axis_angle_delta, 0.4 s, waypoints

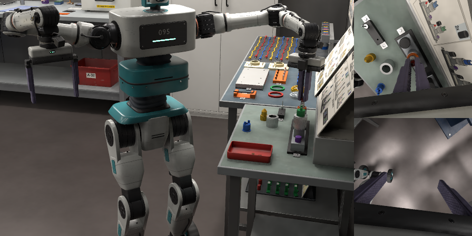R 342 -487 246, 0 0 -100, 0 -100 0, 128. L 482 437 133, 0 0 -100, 90 45 0, 10. Base. Camera 1883 -815 771, -83 42 -37, 45 89 -1

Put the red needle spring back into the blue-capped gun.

right position: 0.0 0.0 0.0
left position: 0.0 0.0 -0.2; rotation: -0.63 -0.77 0.07 0.1; gripper: 2.8
base: 0.0 0.0 0.0
